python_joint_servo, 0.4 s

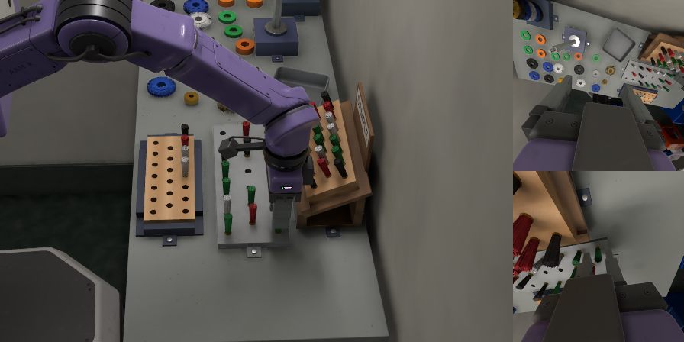R joints 130 15 9 87 -9 -55 29, 560 -280 60, -1 0 -100, -6 -100 0, 27. L joints 140 2 21 53 20 -108 51, 604 159 338, 0 0 -100, 0 -100 0, 94. Torso joints 685. Base. Camera 377 -1230 1082, 11 71 -69, 99 -12 3
right.servo_j([2.272, 0.270, 0.163, 1.512, -0.159, -0.959, 0.504])
right.gripper.move(0.027)
left.servo_j([2.438, 0.030, 0.375, 0.925, 0.343, -1.888, 0.882])
left.gripper.move(0.094)
torso.move(0.685)
base.move(0.000, 0.000, 0.000)

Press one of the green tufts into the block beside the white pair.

right.servo_j([2.261, 0.265, 0.161, 1.517, -0.169, -0.932, 0.500])
